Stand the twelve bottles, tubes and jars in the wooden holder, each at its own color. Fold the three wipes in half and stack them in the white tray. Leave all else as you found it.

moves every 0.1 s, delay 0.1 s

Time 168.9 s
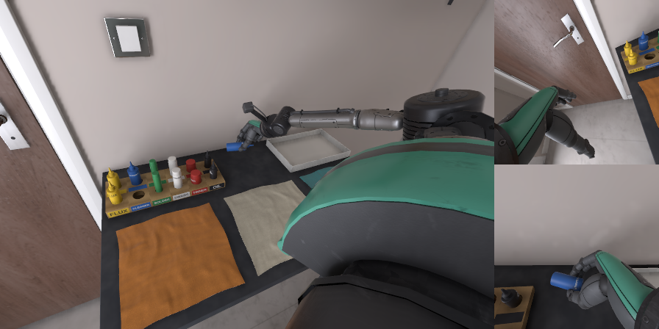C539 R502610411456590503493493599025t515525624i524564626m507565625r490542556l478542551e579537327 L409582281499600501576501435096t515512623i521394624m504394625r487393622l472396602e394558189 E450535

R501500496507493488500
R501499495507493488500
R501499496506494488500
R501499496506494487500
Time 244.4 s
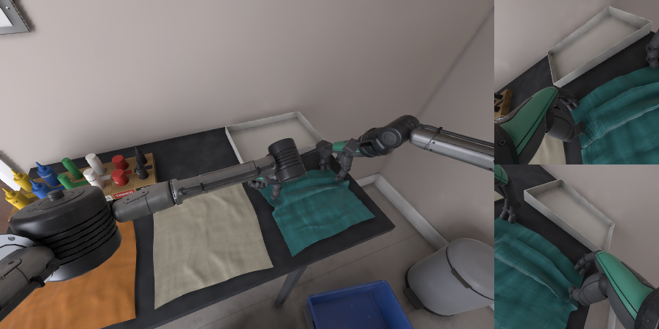C548 R562622354498599484460513591034t514532624i521583625m504578625r490542560l478540555e615549270 L517622338513599491540486409034t515469624i520419626m504420625r490460566l479461560e442569283 E491541

R495503512 L495502512
R494503513 L495502512
R495503513 L494503512
R494503513 L494503512
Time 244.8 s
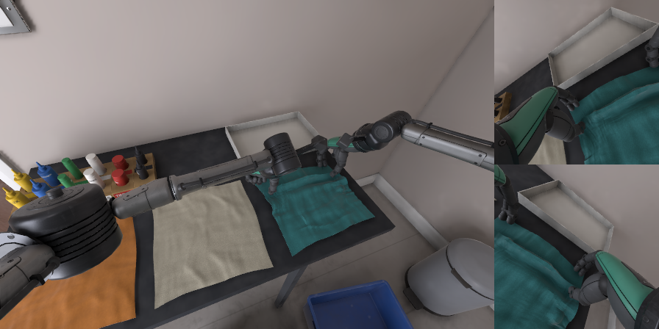C548 R560622359498599484460513591032t514532624i521581625m504577624r490542560l478540555e613551274 L515622342513599491540486409033t515469624i520420625m504421624r490460566l479461560e443568283 E491541

R495503512 L494503512
R495503511 L495503511
R496504509 L496503509
R497503507 L497503507
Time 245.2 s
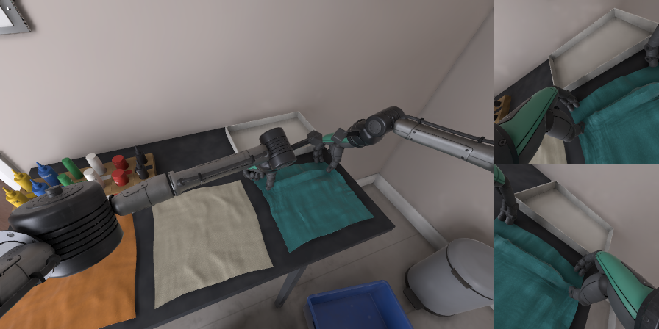C548 R558622362498599484460513591031t514532624i520579625m504576624r490542560l478540555e610553277 L514622345513599491540486409033t515469624i520421625m504421624r490460566l479461560e443568283 E491541

hold
L498503503
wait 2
R499503502 L498503503
R498503504 L497503504
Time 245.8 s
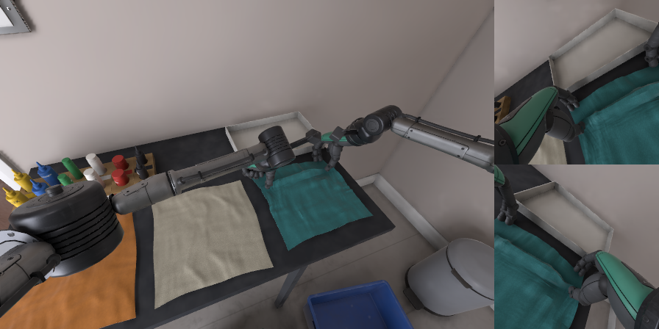C548 R558622363498599485460513591032t514532624i520580625m504576624r490542560l478540555e610553277 L514622346513599491540487409032t515469624i520421625m504422624r490460566l479461560e443568284 E491541

R498502506 L497503506
R497503507 L496503507
R497503506 L496503506
hold
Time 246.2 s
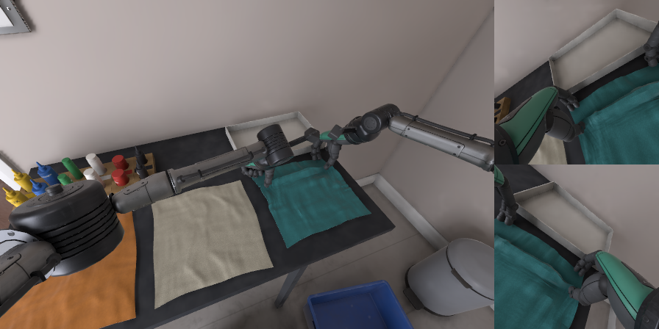C548 R557622365498599485460513591032t514532624i520580625m504577624r490542560l478540555e608554278 L513622347513599491540486409032t515469624i520421625m504422624r490460566l479461560e443567284 E491541

L498503503
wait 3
R500499501 L498499502500500500500
R500495501500500500500 L499495501501500501500
R500488499501501500500 L500487499
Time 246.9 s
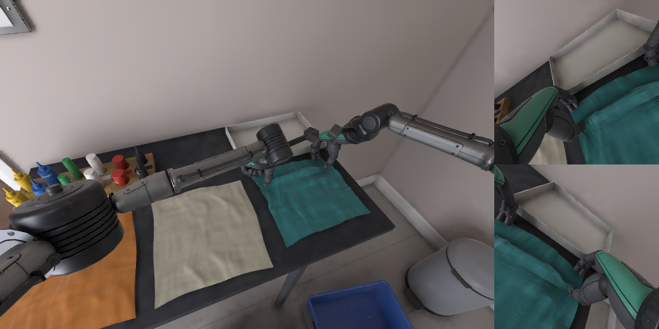C548 R557622364498599484460513591035t514532624i521583625m504580625r490542560l478540555e609553278 L513621347513599491540487409035t515469624i521417626m504420625r490460566l479461560e443567283 E491541

R502482495503501501500 L503481494502501502500
R506484488504501501500 L505484487504501503500
R508491486504501501500 L506491484
R505497491 L504498490502500501500
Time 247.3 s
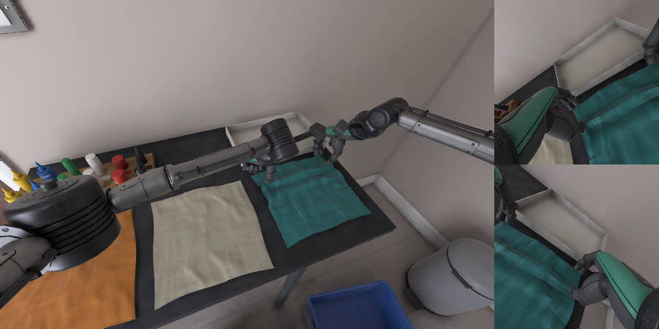C548 R559616361497599489461509592036t514532624i521584625m504582625r490542560l478540555e613550272 L515615344510599496539492408036t515469624i521416626m504419625r490460566l479461560e442566284 E491541

R501499498
hold
hold
L500499500
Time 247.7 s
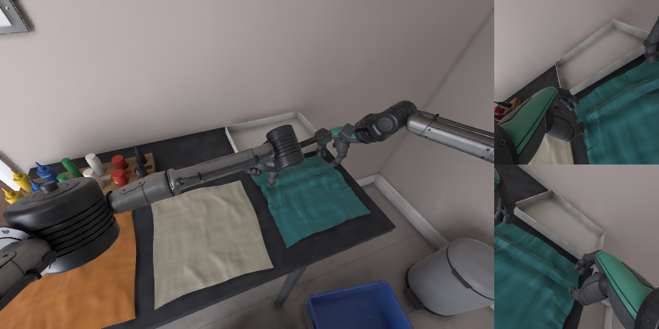C548 R559616360496599490461508592036t514532624i521584625m504582625r490542560l478540555e614549271 L515615342509599496539493408036t515469624i521416626m504419625r490460566l479461560e442566283 E491541

L500499499
R501499497501500500500 L501500497
R503499494 L503500493501500501500
R506500489503500501500 L505500488503501502500
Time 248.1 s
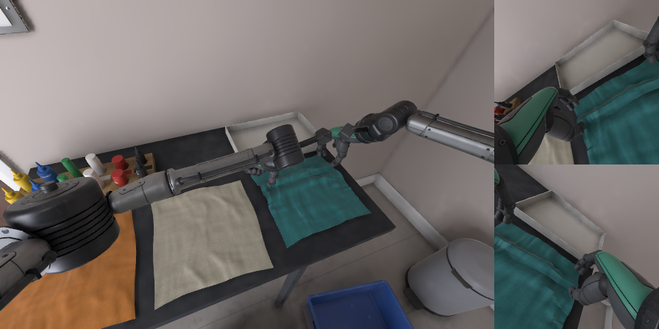C548 R560616359496600491461507592036t514532624i521584625m504582625r490542560l478540555e615549270 L515615342509600497539493408036t515469624i521416626m504419625r490460566l479461560e442567283 E491541

R509500484504500501500 L508499482504501503500
R511500480504501501500 L509499479503501503500
R511501480504501501500 L510500478503501503500
R509506485504500501500 L507506483503501502500
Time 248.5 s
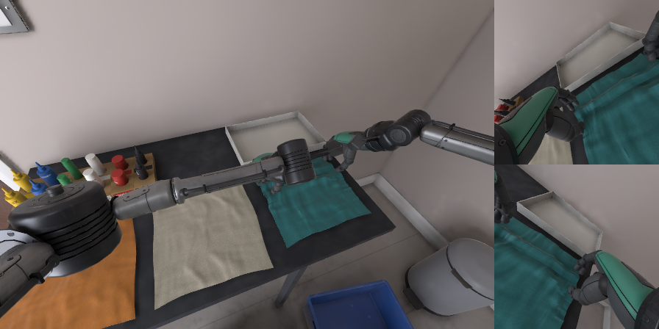C548 R563616353495600496462502593036t514532624i521584625m504582625r490542560l478540555e620545262 L518615335506600502538499408036t515469624i521416626m504419625r490460566l479461560e443568282 E491541

R506514491 L505514488502500501500
R502516495501500500500 L502517494501500501500
R500514498 L501515498
R500508500 L500508500
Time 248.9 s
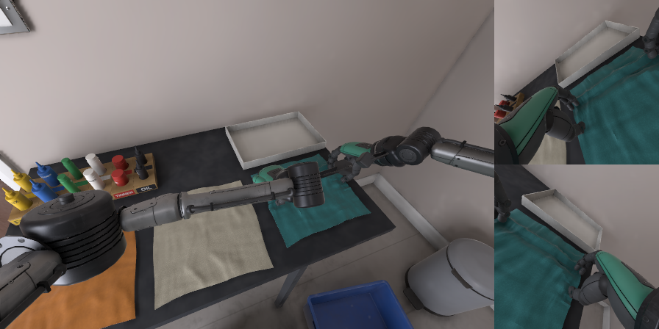C548 R565621349494600500462498593036t514532624i521584625m504582625r490542560l478540555e621545260 L520620330504600504538503407036t515469624i521416626m504419625r490460566l479461560e445571281 E491541

L500503500
Le499497502
hold
hold
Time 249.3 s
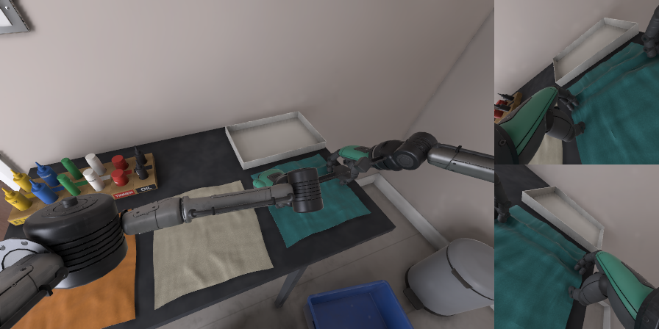C548 R565622350494600500462498593036t514532624i521584625m504582625r490542560l478540555e621545261 L520622330504600505538503407036t515469624i521416626m504419625r490460566l479461560e445571281 E491541

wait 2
R500500499
R500501499 L500501500
R500503500 L500502500
R500503500 L500503500
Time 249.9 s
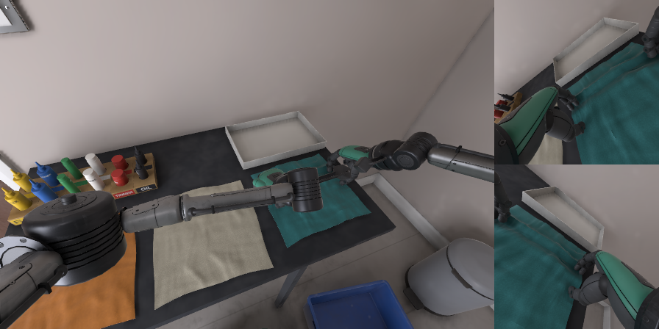C548 R566622349494600500462498593036t514532624i521584625m504582625r490542560l478540555e620545261 L520622330504600504538503407036t515469624i521416626m504419625r490460566l479461560e445571281 E491541

R499503500 L500503500
R499503500 L500503500
hold
hold
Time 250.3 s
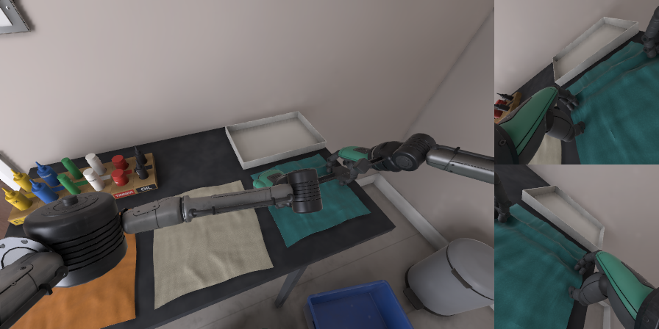C548 R566623350494600500462498593036t514532624i521584625m504582625r490542560l478540555e620546261 L520623331504600505538503407036t515468624i521416626m504418625r490460566l479461560e445571281 E491541

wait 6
Ri500491500m500491500
Rm500492501
Ri500492500m500492500
R500504499m500491500
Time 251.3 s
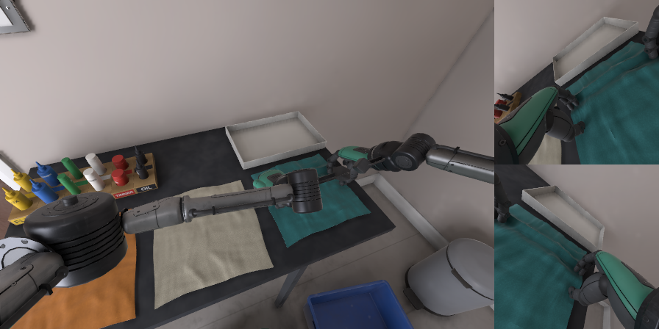C548 R565623350494600500462498593031t514531625i521576625m504578626r490542560l478540555e620546261 L520623331504600505538503407036t515468624i521416626m504418625r490460566l479461560e445571281 E491541

Rm500491499
Rm500491499
hold
hold
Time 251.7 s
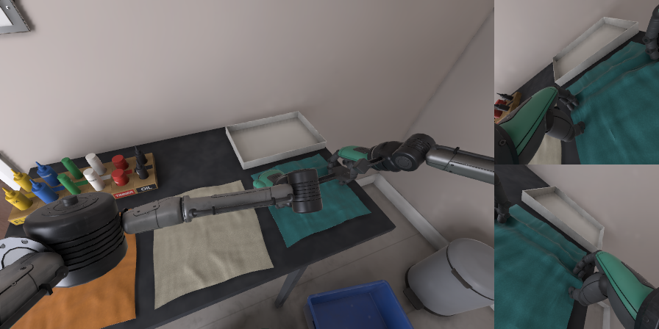C548 R565623350494600500462498593026t514532624i521574625m504570625r490542560l478540555e621545261 L520623331504600505538503407036t515468624i521416626m504418625r490460566l479461560e445571281 E491541

hold
Li500506499m500508500
Li500510500m500507501
Lm500508501
Lm500508500
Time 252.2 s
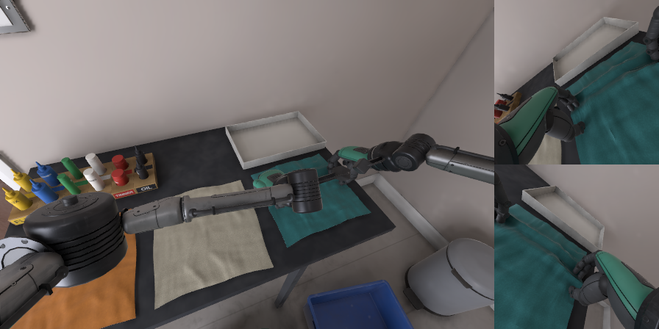C548 R565623350494600500462498593025t514532624i521574625m504569625r490542560l478540555e620545261 L520623331504600505538503407031t515469624i521423625m504422626r490460566l479461560e445571281 E491541

Lm500509500
Lm500509499
Lm499509499
Lm499509499
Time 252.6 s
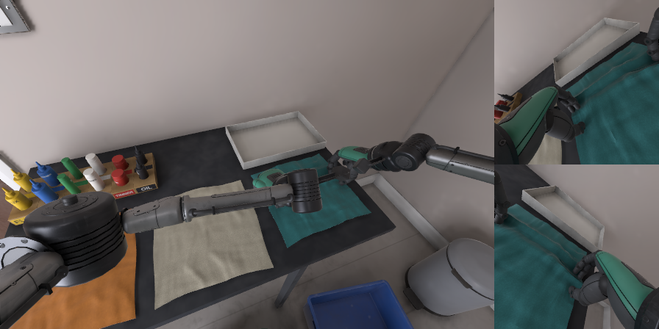C548 R565623350494600500462498593025t514532624i521574625m504569625r490542560l478540555e621545261 L520623331503600505538504407027t515469624i521426626m504427626r490460566l479461560e445571281 E491541

hold
hold
hold
R500503499500500500500 L501503498500500500500
L501503498501500500500
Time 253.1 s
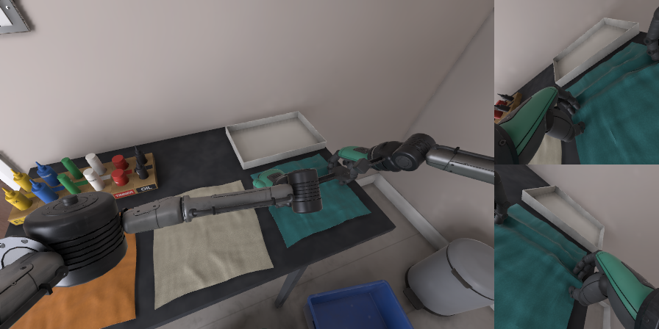C548 R565623350495600500462498593025t514532624i521574625m504569625r490542560l478540555e621545261 L520623331503600506538504407026t515469624i521426626m503430626r490460566l479461560e445571281 E491541

L501503498501500500500
hold
L500503499
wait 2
Ri501494501m500494501
hold
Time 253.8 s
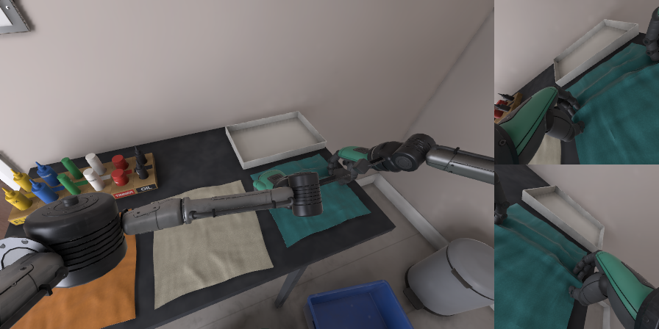C548 R565623350495600500462498593024t513532624i521574625m504568625r490542560l478540555e620545261 L520623331503600507538505408023t514467624i521426626m503432626r490460566l479461560e445571281 E491541

Ri500493500m500494501
Ri500495499m500492499
R501505498m500492499
hold
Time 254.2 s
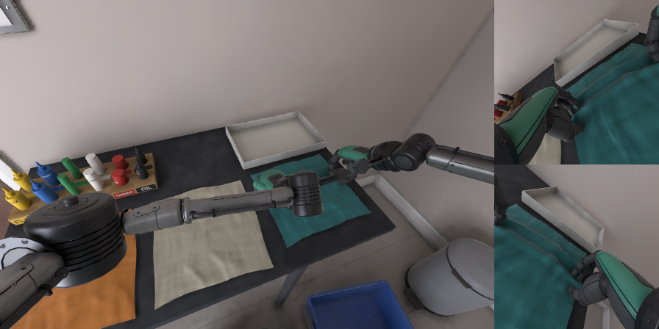C548 R565623350494600501462497592018t514532624i521565625m504563627r490542560l478540555e621545261 L520623331503600507538505408023t514467624i521426626m503433626r490460566l479461560e445571281 E491541

Rm500494499
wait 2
Li501508500m501506501
hold
Li500508499m501507500
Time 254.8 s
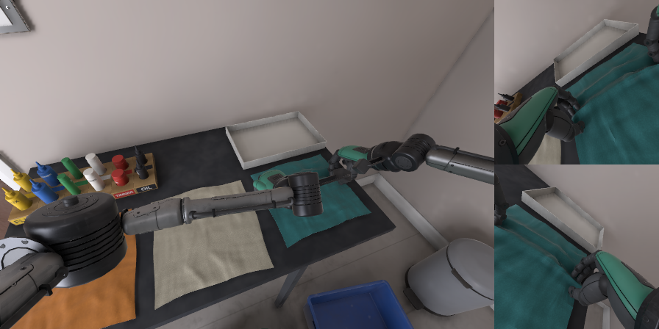C548 R565623350494600501462497592017t514532624i521565625m503561626r490542560l478540555e621546261 L520622331503600507538506408020t515468624i521432626m504434627r490460566l479461560e445571281 E491541

Li500504500m500508499
Lm500508499
Lm500509498
L501504497499500500500
Lm501506498
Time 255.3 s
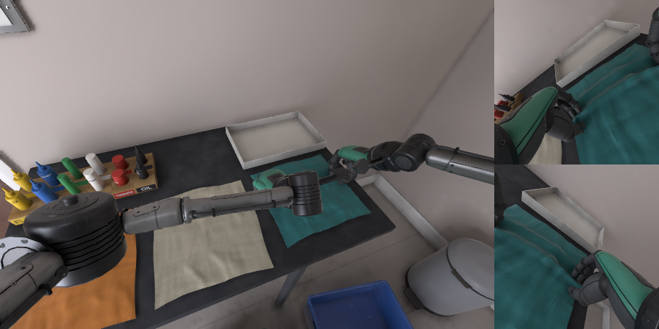C548 R565623350494600501462497592017t514532624i521565625m503561626r490542560l478540555e621545261 L520622331503600508538506408016t515469624i521435626m503438626r490460566l479461560e445571281 E491541

L501504498
hold
Lm500501500
hold
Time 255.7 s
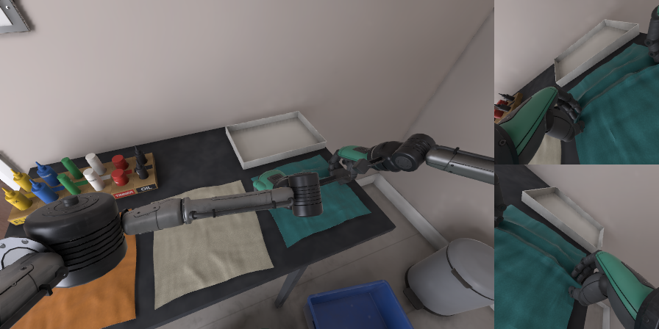C548 R565623350494600501462497592017t514532624i521565625m503561626r490542560l478540555e621546261 L520623331503600507538506408013t514467624i521435626m504442625r490460566l479461560e445571281 E491541

R501504497499500500500
R501504497500500500500
R501504497501500501500
R501504498 L500503499
hold
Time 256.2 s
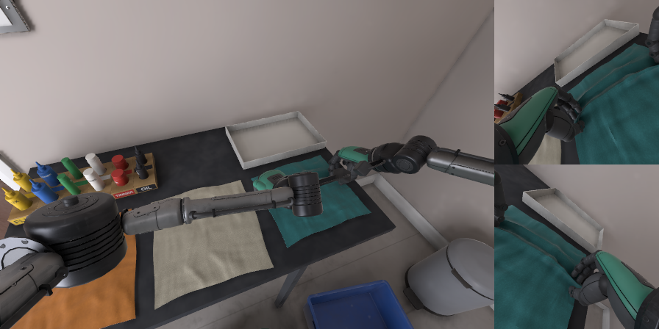C548 R565623350493600503462495592014t514533624i521565625m504558626r490542560l478540555e621545260 L520623331503600507538506408013t514467624i521435626m504442625r490460566l479461560e445571281 E491541

R501504499
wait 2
Rt504518496i500492499m501489494
Rt504520495i500488496
Rt504520494i500488496m501490494
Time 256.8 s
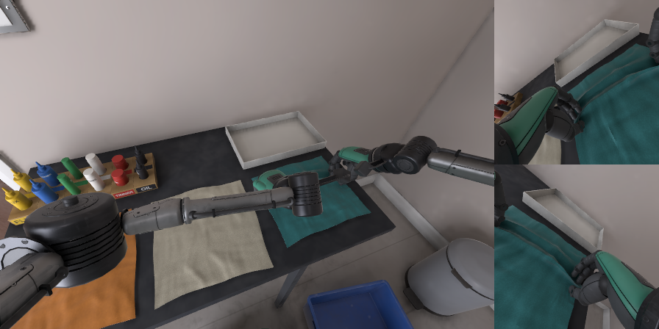C548 R565623350494600502462496592003t515539623i521561625m504552623r490542560l478540555e621545260 L520623331503600507538506408013t514467624i521435626m504442625r490460566l479461560e445571281 E491541

Rt503515494i499489495m501492494
Rt502513495i499489495
Ri499489495
Ri499489495
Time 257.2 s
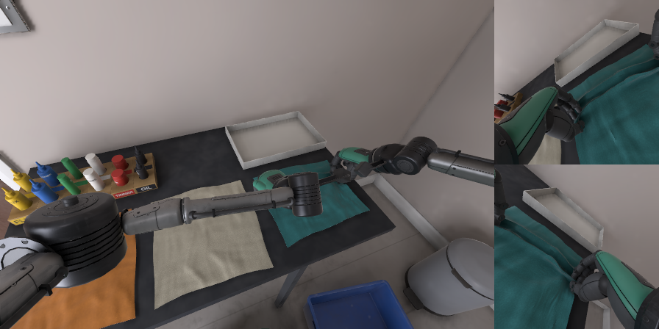C548 R566623350494600502462495592000t517542623i522555622m506551621r490542560l478540555e621545260 L520623331503600507538506408013t514467624i521435626m504442625r490460566l479461560e445571281 E491541

Rm499492494
Ri499489495
hold
Rm501493494
hold
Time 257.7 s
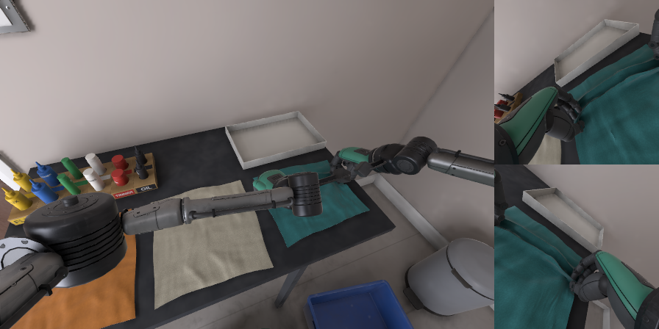C548 R566623350493600502462495592000t517542623i522555622m504547617r490542560l478540555e621545260 L520623331503600507538506408013t514467624i521435626m504442625r490460566l479461560e445571281 E491541

Rm501494495 Lt501496501i500506500m500509495
Rm501494495 Lt503482495i500512496m500511494
Lt504481495i500512496m501511494
Lt504483495i499512496m501507495
L500501501t503484494i499511495
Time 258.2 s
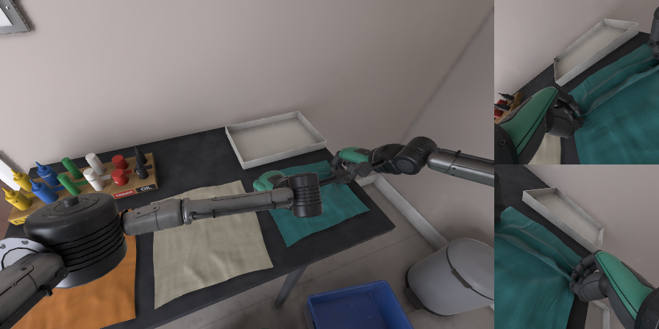C548 R565623350493600502462495592000t517542623i522555622m504546616r490542560l478540555e621545260 L520623330503600507538505408000t517458623i522444624m505451621r490460566l479461560e445571281 E491541

Lt502487495m500506495
hold
Lm499507495
Lm499507495
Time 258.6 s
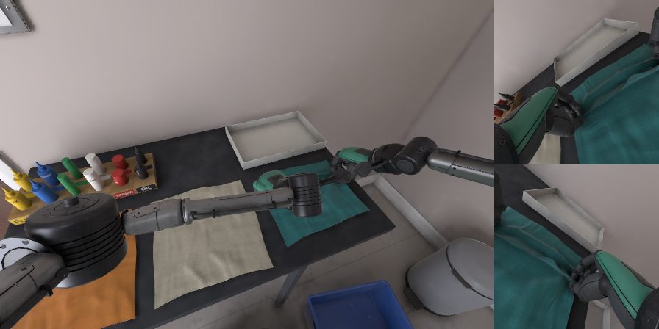C548 R566623350493600502462495592000t517542623i522555622m504546616r490542560l478540555e621545260 L520623331503600507538505408000t517457623i522444624m504452619r490460566l479461560e445571281 E491541

Lm500507495
Lt502488495m502505495
hold
Lm501505495
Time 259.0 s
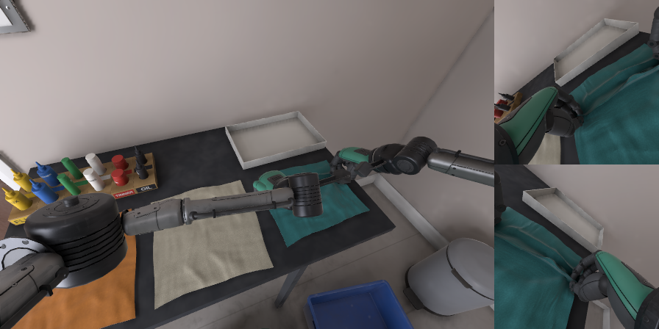C548 R566623350493600502462495592000t517542623i522555622m504546616r490542560l478540555e621545260 L520623331503600507538505408000t518458623i522444624m506453617r490460566l479461560e445571281 E491541

Lm499506495
hold
hold
hold
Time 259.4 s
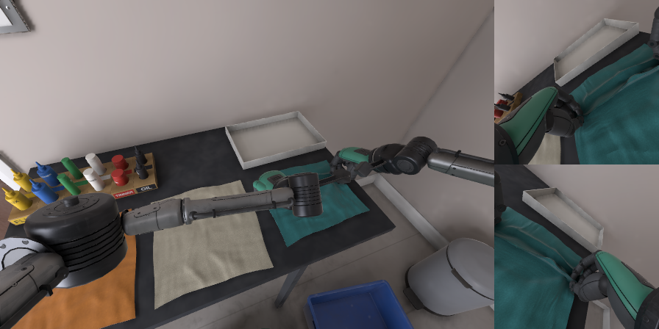C548 R566623350493600502462495592000t517542623i522555622m504546616r490542560l478540555e621545260 L520623331503600507538505408000t517458623i522444624m504456614r490460566l479461560e445571281 E491541

Lm501503497
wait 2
R500499500 L500497500
R500495500 L500493500
R500490500501501500500 L500489501501500500500
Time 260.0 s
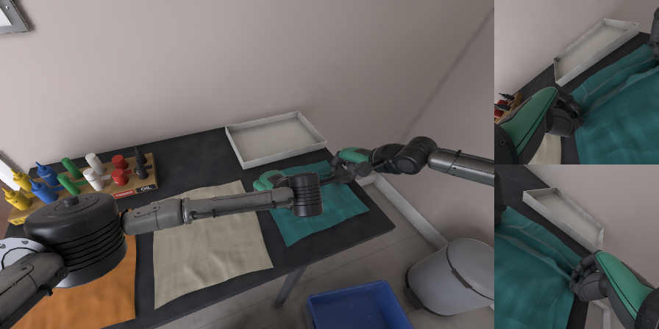C548 R565623349493600502462496592000t517542623i522555622m504546615r490542560l478540555e621545260 L520622330503600507538505408000t518458623i522444624m504456614r490460566l479461560e445571281 E491541

R499486500 L500487500
R499486500501500501500 L500486499
R500486500 L500487499
R501486500 L500487500
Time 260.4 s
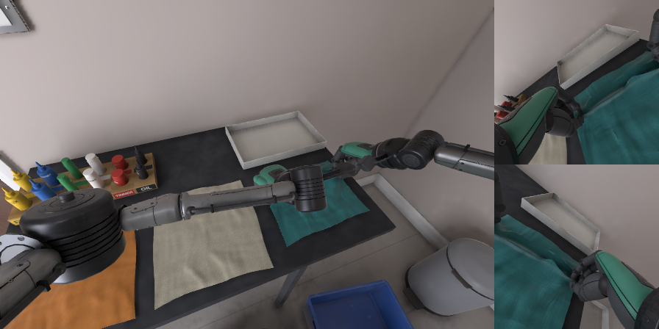C548 R565617350493600504462494592000t517542623i522555622m504545615r490542560l478540555e622543258 L520616330503600508538506408000t518458623i522444624m504456614r490460566l479461560e444569282 E491541

R500486500 L500486500501500500500
R500487500501500501500 L500486500
R500487499 L500487500
R500488499 L500489500e500490505
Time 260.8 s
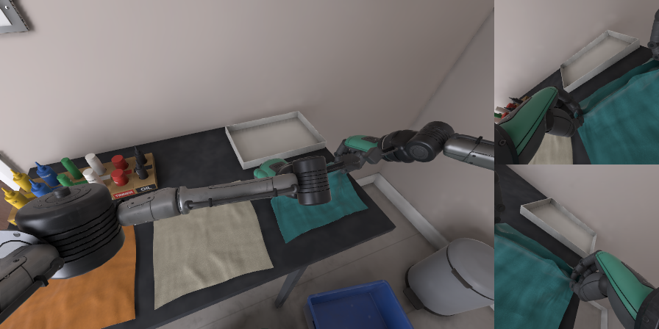C548 R566612349492600504462493592000t517542623i522555622m504545615r490542560l478540555e623540257 L520611330503600509538507408000t518458623i522444624m504456614r490460566l479461560e444568283 E491541

R499490500 L500490500e499488506
L500494500
hold
hold
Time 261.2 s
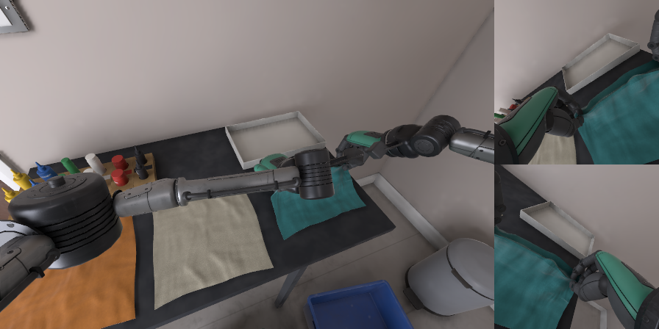C548 R565609349492600504462493592000t517542623i522555622m504545615r490542560l478540555e623540256 L520608330503600509538507408000t518458623i522444624m504456614r490460566l479461560e444565284 E491541

hold
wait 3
R500499500
R500498500 L500498500
R500494501501500501500 L500495501501500500500
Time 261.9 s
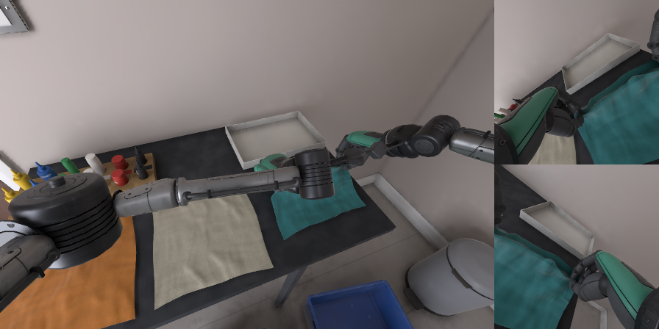C548 R565609349492600504462493592000t517542623i522555622m504545615r490542560l478540555e623540256 L520608330503600509538507408000t518458623i522444624m504456614r490460566l479461560e444565284 E491541

R500489501501501501500 L499489503502501501500
R500482502502501501500 L499482505503501501500
R500477503503501501500 L498477506503501501500
R500474504503501501500 L498475506503502501500
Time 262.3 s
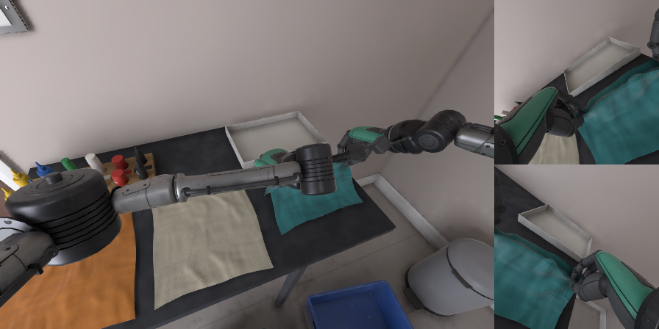C548 R565602351490599508464489593000t517542623i522555622m504545615r490542560l478540555e623538255 L520602332502599512537511408000t518458623i522444624m504456614r490460566l479461560e443562285 E491541

R500473504503502502500 L498474507504502501500
R499473505503501502500 L498474508504501501500e498485505
R498474507504501502500 L497476510504501501500
R497477511505501502500 L496478513505501502500
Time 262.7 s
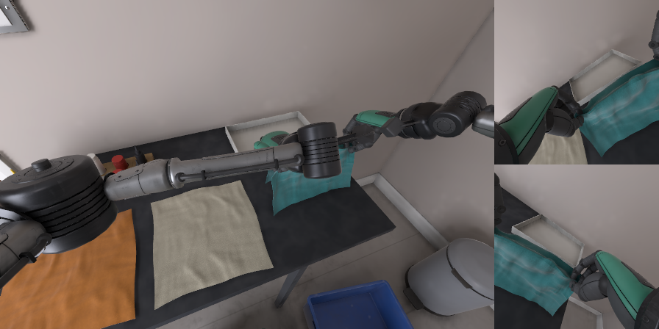C548 R565592353488599512465485593000t517542623i522555622m504545615r490542560l478540555e624536253 L519592335501599517535515407000t518458623i522444624m504456614r490460566l479461560e442557287 E491541

R496480515506501502500 L495481516506501502500
R494484518506501503500 L494483519506501502500
R492487520506500503500 L492487521506500502500
R492489522507500502500 L491490522507500502500
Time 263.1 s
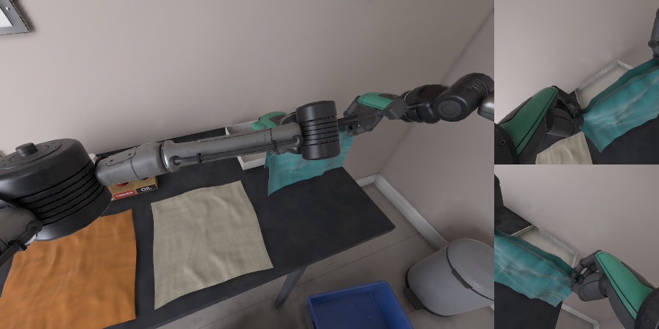C548 R563585359485597520467476592000t517542623i522555622m504545615r490542560l478540555e623537257 L517585343498597525533524409000t518458623i522444624m504456614r490460566l479461560e442553289 E491541

R492490523507500502500 L491492522507500502500
R492492522507500502500 L491491522507500503500e497491503
R492492520507500502500 L493491520507500502500e498491503
R494494515505500502500 L494494516505500502500
